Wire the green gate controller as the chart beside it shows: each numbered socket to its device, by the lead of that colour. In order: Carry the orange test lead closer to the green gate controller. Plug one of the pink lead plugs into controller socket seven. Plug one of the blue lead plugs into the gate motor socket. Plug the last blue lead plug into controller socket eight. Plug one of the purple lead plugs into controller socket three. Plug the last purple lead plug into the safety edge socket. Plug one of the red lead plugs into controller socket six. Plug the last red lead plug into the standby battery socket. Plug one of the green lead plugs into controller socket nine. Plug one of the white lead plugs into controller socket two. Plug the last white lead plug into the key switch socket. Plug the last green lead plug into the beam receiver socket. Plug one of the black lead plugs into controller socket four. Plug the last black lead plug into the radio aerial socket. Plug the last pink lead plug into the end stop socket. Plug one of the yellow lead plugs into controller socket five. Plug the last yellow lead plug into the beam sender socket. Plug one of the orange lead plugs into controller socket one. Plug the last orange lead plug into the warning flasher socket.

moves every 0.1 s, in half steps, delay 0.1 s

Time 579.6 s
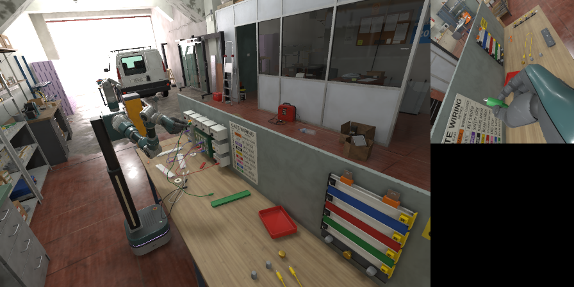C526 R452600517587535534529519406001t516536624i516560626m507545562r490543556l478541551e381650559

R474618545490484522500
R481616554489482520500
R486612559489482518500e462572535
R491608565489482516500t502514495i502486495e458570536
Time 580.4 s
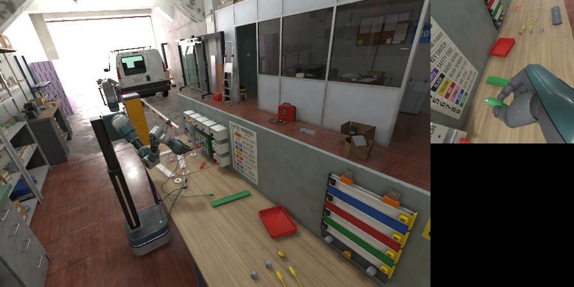C526 R448648542565561545547514413002t515535624i516560626m507545562r490543556l478542551e367680575

R509596582490482510500l501499500
R509598582489482508500
R508598580487482508500
R508600578487480506500
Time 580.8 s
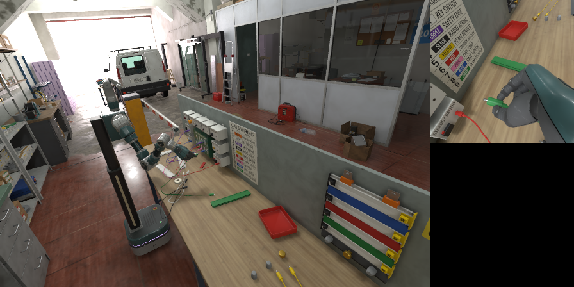C526 R450669559555569547557511419002t515536624i516560626m507545563r490543556l478541551e357690586

R507602576487480506500
R507602576489480506500e452522525
R510600577489480506500
R512600577489480504500e460512503
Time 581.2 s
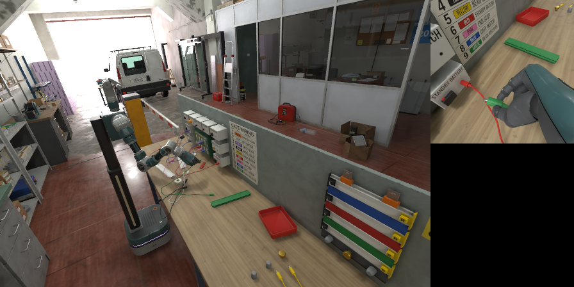C526 R452691575544576548568506427002t515536624i516560626m507545563r490543556l478541551e346696593

R514600579489482504500t501508497e466510494
R519596570491486504500t501509497i501491497e481506497
R527590558494492501500t501511496i501489497e497500492
R528574544t501512496i502488496e505498495
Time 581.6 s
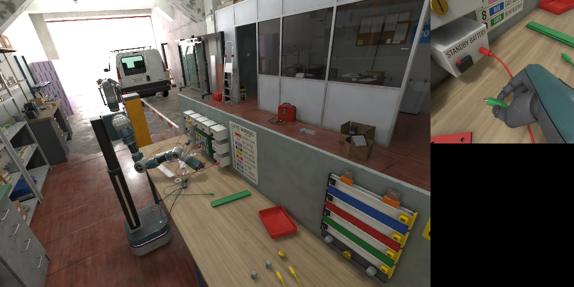C526 R455712590536581547576504435002t515536624i516560626m507545563r490543556l478541551e340698594

R521554529t501514495i502486495
R513528518t502515494i503484494
R504510509t501509497i502488496m500500499l500501500
Rt501507498i502491497
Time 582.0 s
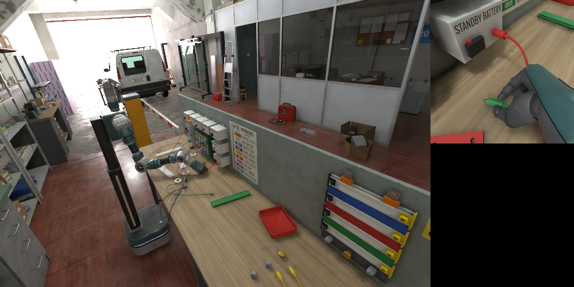C526 R460722595536581546577503436001t515536624i516560626m507545563r490543556l478541551e341698595

Rm499500500
R498500500
Rm500500501l500499500
hold
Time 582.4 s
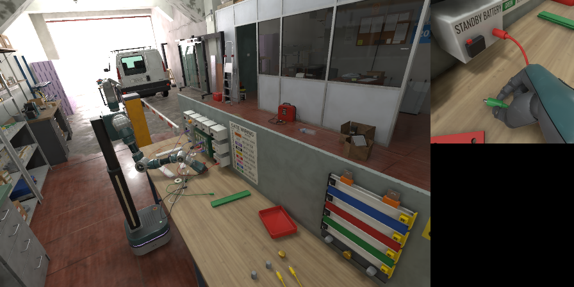C526 R460722595536581546577503436002t515535624i517559625m507545563r490543556l478541551e341698595

Rt500504499i500496499m500500502r500499502l500499501
Rt500496500i499504500m500499507r500498506l501498505
Rt500491500i499509500m500500507
Rt500490500i499509500m500500504
Ri499509500m500500502r500500502l500500502
Rt500497500i499507500m500500502r500500502l500500502
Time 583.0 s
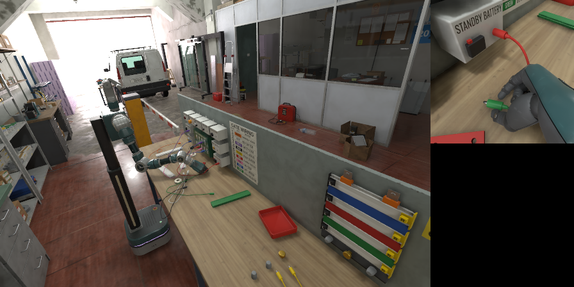C526 R460722596536581546577503436012t515527624i516565625m507544570r490541562l479539556e341698595

Ri499506500r500500502
R498498500m500500502r500500502l500500502
R498488500t500501500i499504501m500500502
R495474497r500499501
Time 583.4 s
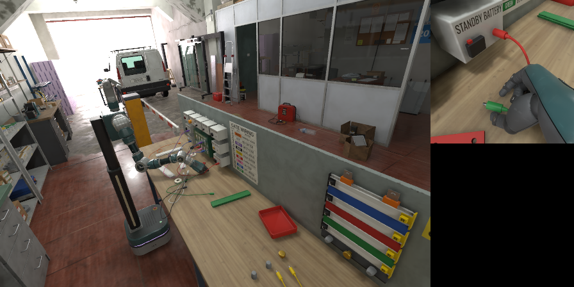C526 R460722596536581546577503436018t515524624i515570625m507544572r490541564l478539558e341698595

R490462488i500499500r500499501l501500501
R482458479i500496500m500499501
R477460474
R477462472
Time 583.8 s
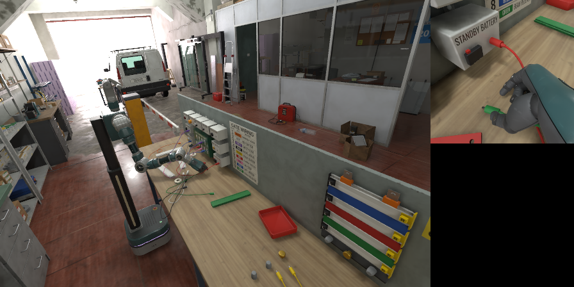C526 R458716593536581546576503436017t515525624i515571625m507544574r490540565l479539559e341698593

R479470475
R485478482i500499500
R490488492
hold
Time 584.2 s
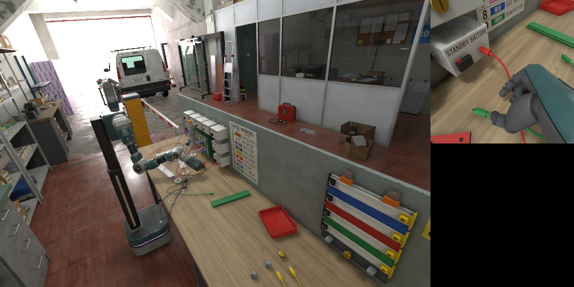C526 R455710588536581546576503436016t515525624i515569626m507543574r490540566l479539559e339698589

hold
hold
hold
R506518521t500502500i500497500
R513540540500502498500t500504499i501495499
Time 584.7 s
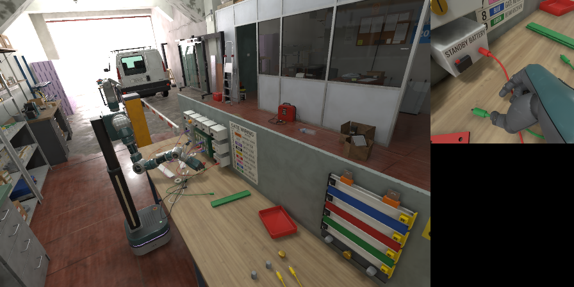C526 R454710588536581546577503436016t515525624i515569626m507543574r490540566l479539559e339698589

R514558546t500502500i500498500e498504525
R512558534500502498500e496500499
R505538517e498498486
hold
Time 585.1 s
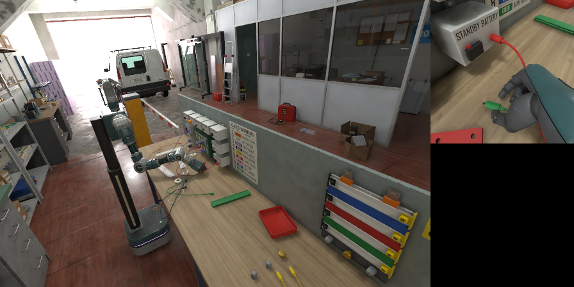C526 R458720596537581546576502435012t515527624i515567626m507543574r490540566l479539559e338698593

hold
hold
hold
hold
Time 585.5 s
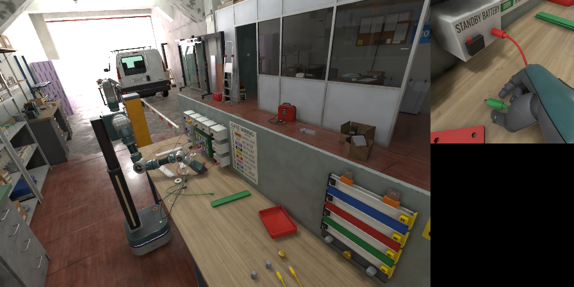C526 R458722596537581546576502435012t515527624i515567626m507543574r490540566l479539559e338698592

hold
R498500500
R498502500
hold
R496502503
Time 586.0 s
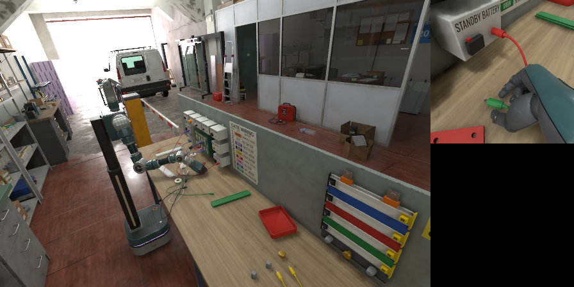C526 R458722596537581546576502435012t515527624i515567626m507543574r490540566l479539559e338698592

R496504503
hold
hold
Rt500504500i500494500
hold
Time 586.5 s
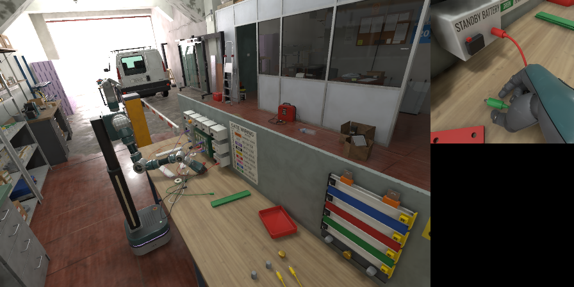C526 R458722596538581546576502435012t515527624i515567626m507543574r490540566l479539559e338698592

Rt500504500i501493500
Rt500504500i501493499
Rt500504500i501493499
Rt500504500i500495500
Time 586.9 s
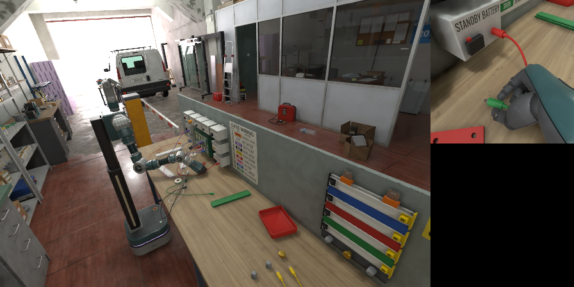C526 R458722596538581546576502435005t515532624i516560626m507543574r490540566l479539559e338698592

Rt500504499i500495499
R496504501t500509497i501489496m500500498r500500498l500500498
Rt501514496i502485495m500500497r500500497
Rm500500497l501500497
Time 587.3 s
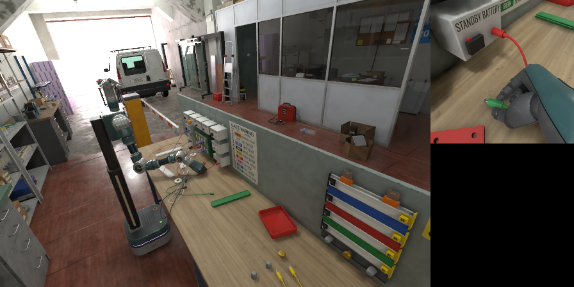C526 R458722596538580546576502435003t515533625i516558626m507543574r490540565l479539559e338698592

R496502501m500500497r500500497
Rm500500497r500500497l501501498
Rm500500497l500500498
Rm500500497r500500497l500500498
hold
R498498500500500500500t501515496i503485495m500500497r500501497l500501498
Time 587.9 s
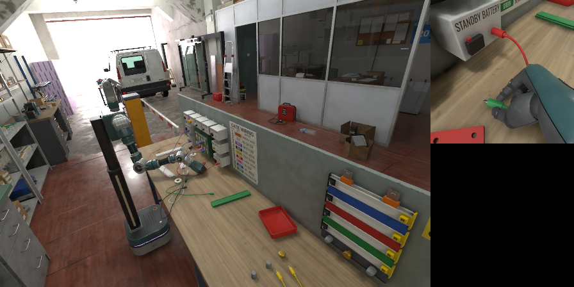C526 R458722596538580546576502435002t515533625i516557626m507544567r490540560l479540554e338698592

R496486499t502521493i504479492m500500497l500501498
R492468499t502520493i504480492m500500497
R485452507505506503500t502514496i502486495m500501498r499501499l500501498
R477444520510512508500t503511497i498490496
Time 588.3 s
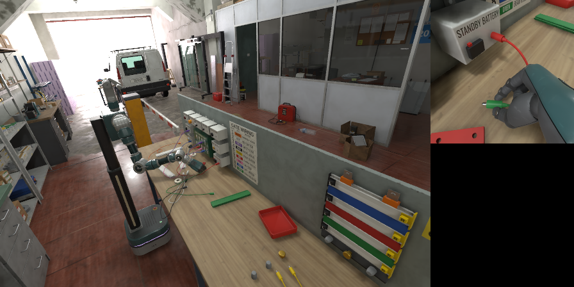C526 R457718596538580546575502434000t513534624i524555626m507544564r490541557l479541552e338698591

R474448535514516512500t506511497i494489495m500501499r500501499l500501499e510500512
R473458541517518515500t507514496i499486495r500501499e511498504
R473464541517520517500t505516495i501484494e514496498
R473466543519520517500t504518494i503482493r500501499e517496505
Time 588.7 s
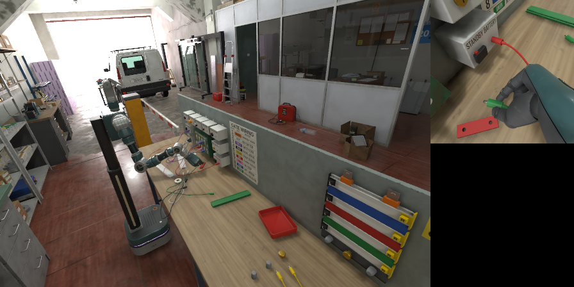C526 R452709603536579550566516427003t516533625i517557626m507545563r490542556l478542551e339699594

R473468543519522515500t502516495i502484494e517498515
R474468547519520515500t503518494i503482493e521496513
R493472550515518514500t503516495i501484494e533492516
R515480548512514512500t503518494i502482493e545488526
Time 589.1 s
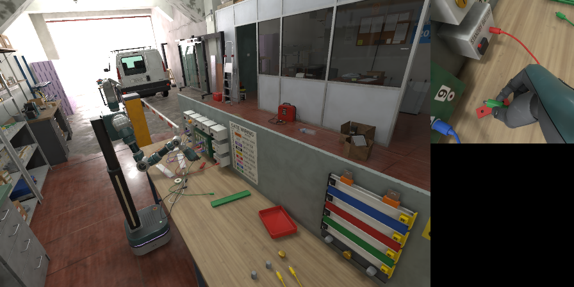C526 R447702612536576555552533421002t516533625i517557626m507545563r490543556l478542551e342698597

R528492542i502483493
R530500529503502504500t502511496i502489496
R519500515t502511497
R507498505i502489496
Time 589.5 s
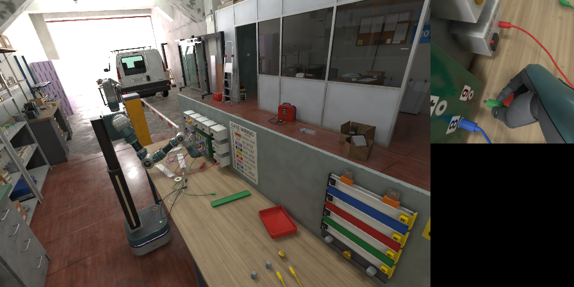C526 R453701620535575557546539420002t516533625i516557626m507545563r490543556l478542551e350696602

Rt501511497
hold
hold
R497508484495496495500
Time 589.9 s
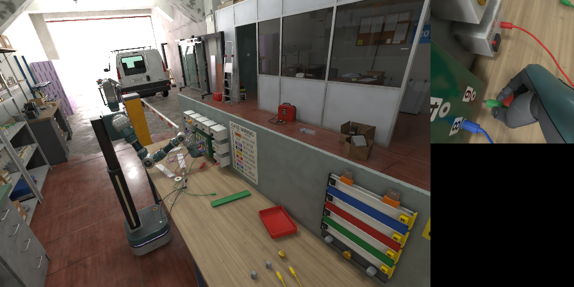C526 R453701620535575557546539420002t516533625i516557626m507545563r490543556l478542551e351696602

R498520466488492490500t501510497i501490497
R496532446483488487500
R497536438479486483500i501491497r500500501
R498540431476484482500m500500501l500500501
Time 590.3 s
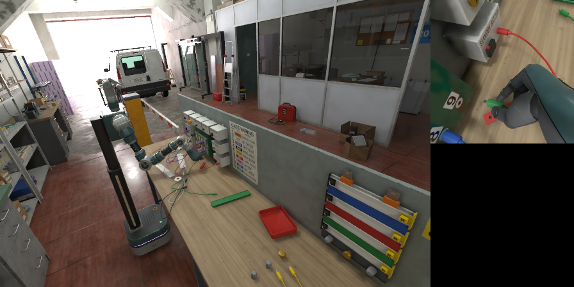C526 R454706612537577552554528420002t516533625i516557626m507545563r490543556l478542551e347697597

R498542433476484482500i502489496
R499546437479484483500t501509498i502490497
R500548445481486485500t501510497i502489496
R505544469488492490500t500509498i501491497e483496473
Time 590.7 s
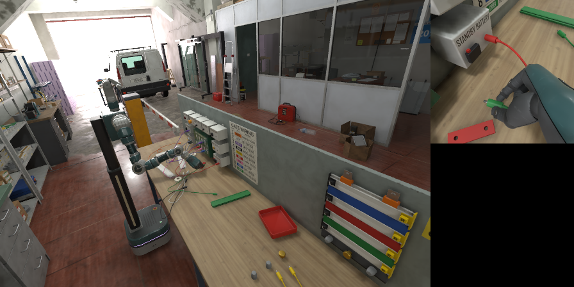C526 R454716598540580544565508425003t516533625i516557626m507545564r490543557l478542552e338697585

R508536497495498495500t500510497i501489496
R505520507i501490497
Rt501509497i502491497
hold
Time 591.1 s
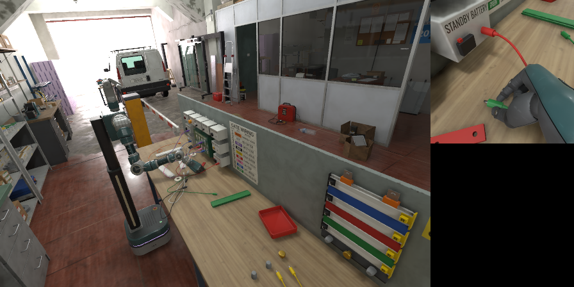C526 R456722596542580542567503426002t516533625i516558626m507545564r490543557l478542552e336697583

R498500500t500508498
Rt500509498
hold
Rt500506498i500494498
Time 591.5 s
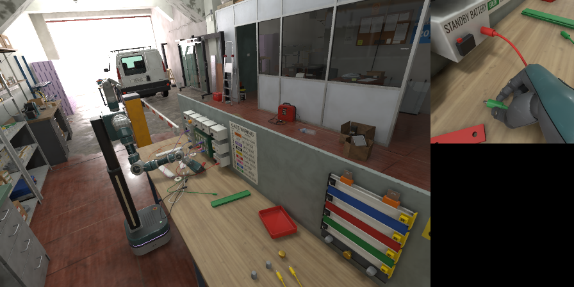C526 R456722596542580542567503426003t516533625i517557626m507545564r490543557l478542552e336697583

Rt500501500i500499500
Rt500499500i500501500
Rt500499500i500501500
Rt500498500i500502500
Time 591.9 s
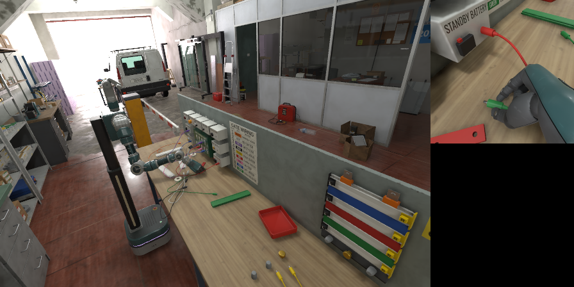C526 R456722596542580542567503426005t516531625i516558626m507545564r490543557l478542552e336697583

Rt500498500i500503500
Rt500493499i499508499m500500502r500499502l500500501
Rt500492499i499510499m500498504r500498503l501497503
Rt500495500i499507500m500499503r500497504l500498503
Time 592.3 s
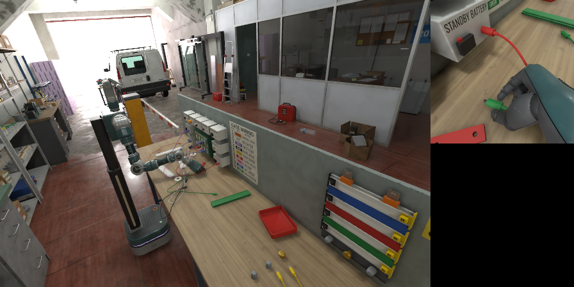C526 R456722596542580542567503426012t516527625i516564626m507545565r490542558l478542552e336697583

Rt500499500m500498505r500499506l501497504
R496494501m499500506r500500505
R496482501m499500503l501499503
R495470497m500500502r500500502
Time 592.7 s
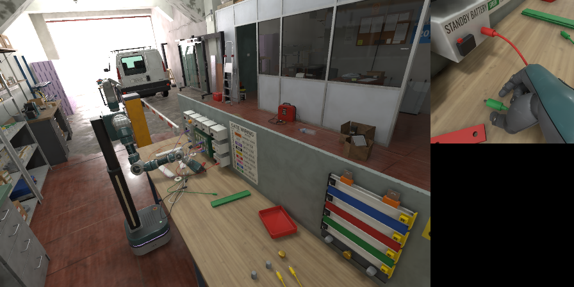C526 R456722596542580542567503426016t516524624i515569626m506543571r490540564l479538557e336697583

R488464488m500500502r500500502
R478460480l500501501
R471460475
R471466475m500501501l500501501
